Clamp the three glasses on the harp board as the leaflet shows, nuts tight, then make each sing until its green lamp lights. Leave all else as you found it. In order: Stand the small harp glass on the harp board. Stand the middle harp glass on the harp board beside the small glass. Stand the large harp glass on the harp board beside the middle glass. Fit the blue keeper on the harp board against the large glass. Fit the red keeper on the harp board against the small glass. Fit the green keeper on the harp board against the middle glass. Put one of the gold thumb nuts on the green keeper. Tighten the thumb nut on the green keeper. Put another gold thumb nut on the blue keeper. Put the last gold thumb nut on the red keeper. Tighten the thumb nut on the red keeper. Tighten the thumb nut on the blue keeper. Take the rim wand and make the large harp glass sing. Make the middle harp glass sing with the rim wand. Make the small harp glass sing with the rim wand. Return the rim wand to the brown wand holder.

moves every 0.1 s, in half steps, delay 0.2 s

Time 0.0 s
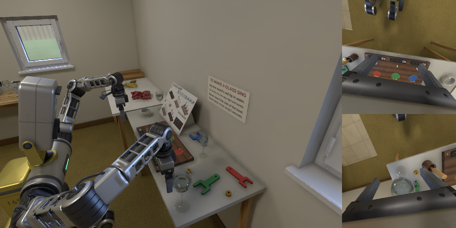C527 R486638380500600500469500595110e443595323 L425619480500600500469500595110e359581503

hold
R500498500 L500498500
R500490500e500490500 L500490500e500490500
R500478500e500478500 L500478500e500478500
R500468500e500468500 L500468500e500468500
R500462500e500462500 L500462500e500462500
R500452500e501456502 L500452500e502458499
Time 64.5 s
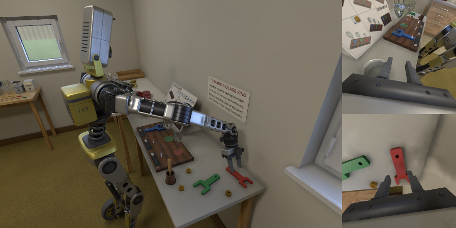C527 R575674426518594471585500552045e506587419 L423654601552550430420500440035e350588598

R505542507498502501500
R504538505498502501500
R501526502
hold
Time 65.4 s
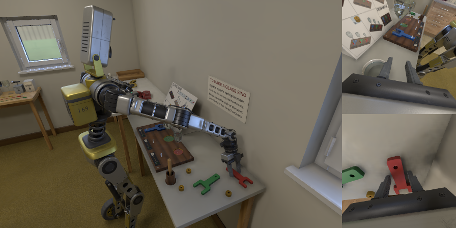C527 R575684427517594470586500551045e505596428 L423654601552550430420500440035e350588598

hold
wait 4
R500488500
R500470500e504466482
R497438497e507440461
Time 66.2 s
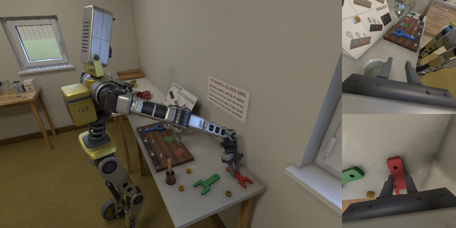C527 R575684427517594470586500551029e505596428 L423654601552550430420500440035e350588598

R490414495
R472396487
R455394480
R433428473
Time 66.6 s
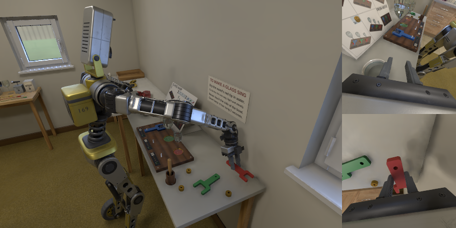C527 R574669426517594470586500551030e506586420 L423654601552550430420500441035e350588598

R422470466
R434496471
R457504481
R480504492
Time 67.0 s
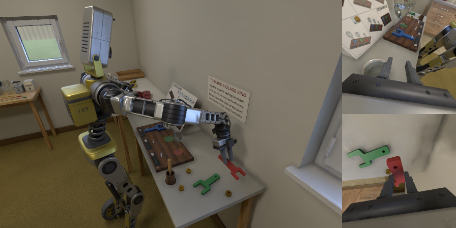C527 R560656420518594470586500551028e498575399 L423654601552550430420500440035e350588598

R493502498
hold
hold
B499500499
B496500491
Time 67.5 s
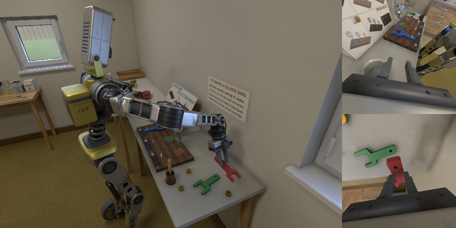C527 R556657419517594470586500550028e495576394 L423654601552550430420500440035e350588598

B491500474
R499500496 L501500497 B485501456
R498500494 B481501444
R499500496502500499500 L501498497 B479501439
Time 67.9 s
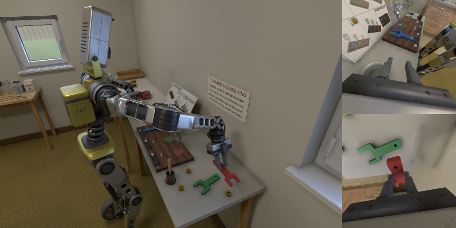C527 R551657409515594469589501546028e491576390 L427654598548550428417500445035e352588598

R499500498 B480501442
R500500500 B484501453
B490500471
R504500505 L499502504 B497500489
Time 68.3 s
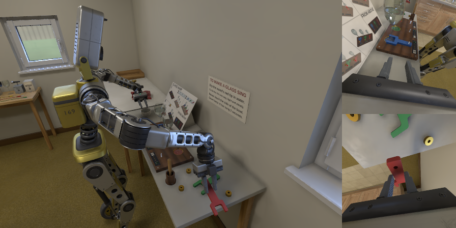C527 R530657377510594468595500530028e467576369 L440654585535550421408500460035e367588599

R504500505
L499502503
hold
hold
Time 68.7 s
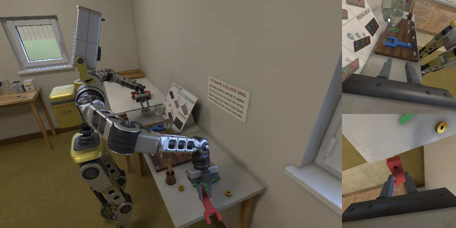C527 R526657373509594467596500527028e460576364 L443654583532550420407500463035e371588598

hold
hold
R498492505501494502500
R494482513503486503500
R487464524505474507500
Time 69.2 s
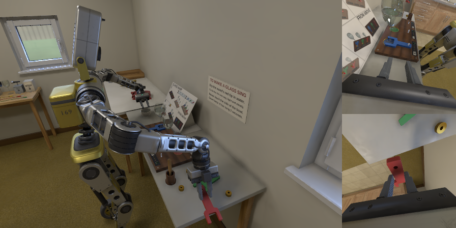C527 R526657373509594467596500527028e460576364 L443654583532550420407500463035e371588598

R479448535506462511500
R473432548508448512500
R467424556511436513500
R462426567511430513500
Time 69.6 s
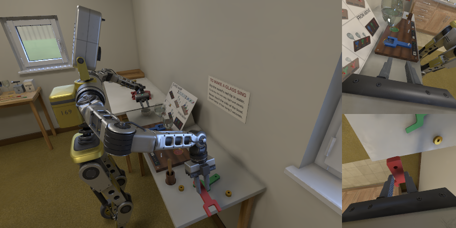C527 R523650378510595472590503544028e456575361 L443654583532550420407500463035e371588598

R458436572510428511500
R454452580509428507500
R450466586508428505500
R445482594510428503500
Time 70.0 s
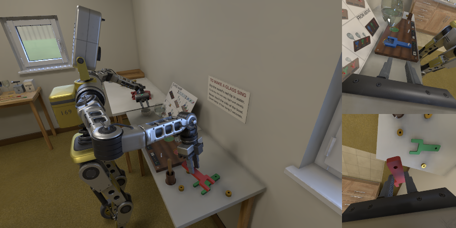C527 R515635391513598485557505582028e450575357 L443654583532550420407500463035e371588598

R442494599509428501500
R442506599508428499500
R445516596509428495500
R448530591510428492500
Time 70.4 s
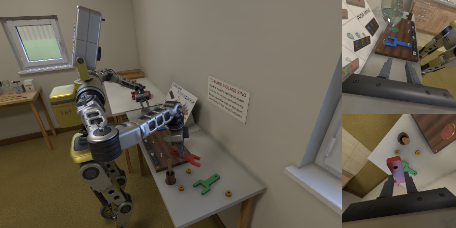C527 R504630411515599499507500600028e448575356 L443654583532550420407500463035e371588598

R451544583509428490500e519494510 Le498500501
R456562578508428487500
R462574571507430485500
R465584563505440485500
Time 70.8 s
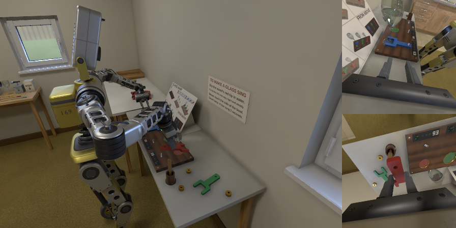C527 R492636430517598514455496589028e452574358 L443654583532550420407500463035e371588598

R473590554504452488500
R484594540504472492500
R497592529e543534542
R507570536501512497500e545538550
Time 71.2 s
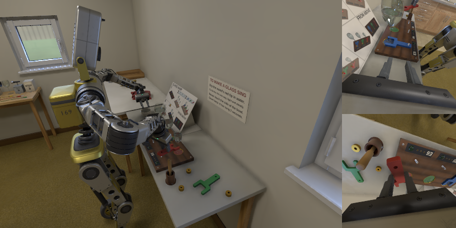C527 R485653444518595525420499560028e460576364 L443654583532550420407500463035e371588599

R507542550500528500500
R504520558500540500500
R501510555500548500500
R498502547500554500500
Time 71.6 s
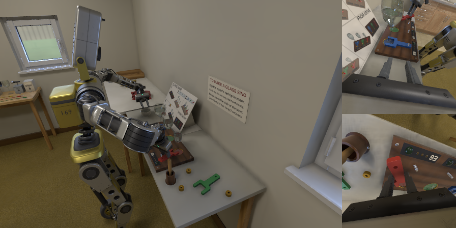C527 R485668453521594525423500564028e470583375 L443654583532550420407500463035e371588598

R498500541500552500500
R497500529501538497500
R498500518502524499500e513506529
R498500507500512500500e508500516
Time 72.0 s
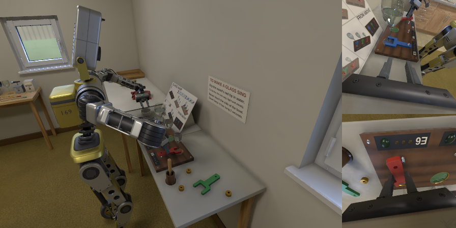C527 R485669463529595516451500587028e478589389 L443654583532550420407500463035e371588598

R501500504500506500500
hold
R500500500500502500500
hold
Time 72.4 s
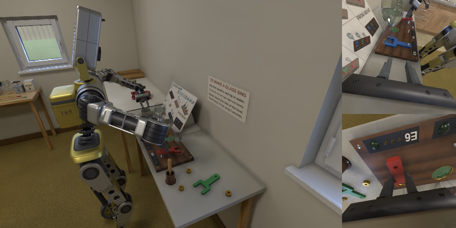C527 R485669466531594513462500592028e480591393 L443654583532550420407500463035e371588599

hold
hold
R500502500501504497500
R502504499502508495500
R504508499504510492500
